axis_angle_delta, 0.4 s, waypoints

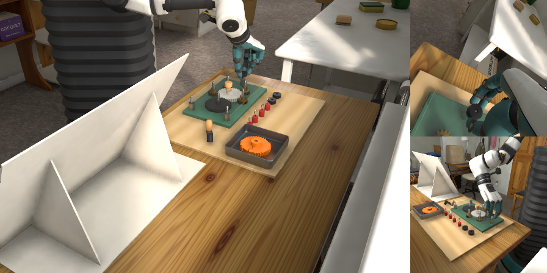R 459 -343 66, -1 0 -100, 66 75 -1, 19, tips 15 29 124, 24 63 125, 6 63 126, -10 41 61, -22 40 55. Base. Camera 305 -1421 550, 3 83 -56, 100 -3 1

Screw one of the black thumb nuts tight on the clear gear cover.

position: 0.0 0.0 0.0; rotation: 0.00 -0.03 -1.00 20.6; gripper: 0.3; thumb: 0.3 1.5 -0.4; index: -0.2 -0.9 -0.3; middle: -0.1 -0.8 -0.3; ring: -0.1 0.2 -0.4; little: 0.0 0.2 -0.3
base: 0.0 0.0 0.0
